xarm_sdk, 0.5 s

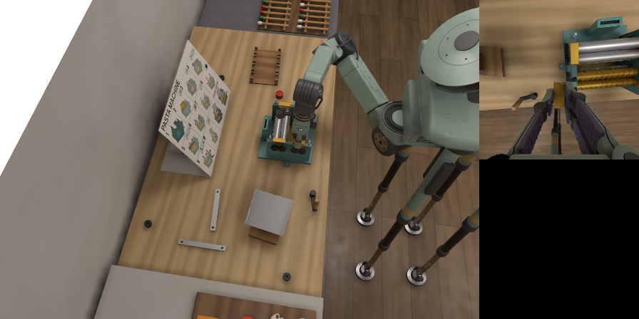R 543 72 178, 0 0 -100, -9 -100 -1, 17. Base. Camera 583 918 1387, 10 -52 -85, -99 -16 -2
arm.set_servo_cartesian([543.3, 72.4, 178.4, -179.7, -0.2, -5.4])
arm.set_gripper_position(123)
base.move(0.0, 0.0, 0.0)

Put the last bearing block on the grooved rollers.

arm.set_servo_cartesian([538.0, 34.5, 142.9, -179.9, 0.1, -0.1])
arm.set_gripper_position(0)
base.move(0.1, 0.0, 0.0)
